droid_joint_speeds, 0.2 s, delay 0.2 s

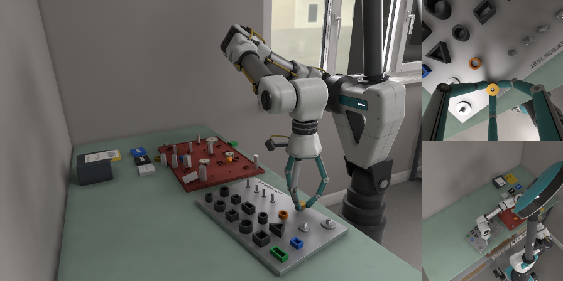R joints 131 2 -110 99 -60 69 51, 399 155 873, -1 1 -100, -81 -58 1, 19, tips 0 -16 199, 14 8 199, -14 8 199. Torso joints 206. Base. Camera 806 703 1301, -28 -90 -34, -95 31 -5

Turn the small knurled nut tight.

[0.30, -0.10, -0.29, 0.06, 0.35, -0.30, 1.85, 0.97, 0.000, 0.000, 0.000, 0.000, 0.000, 0.000, 0.000, 0.000, 0.000, 0.000, 0.000, 0.000, 0.00]
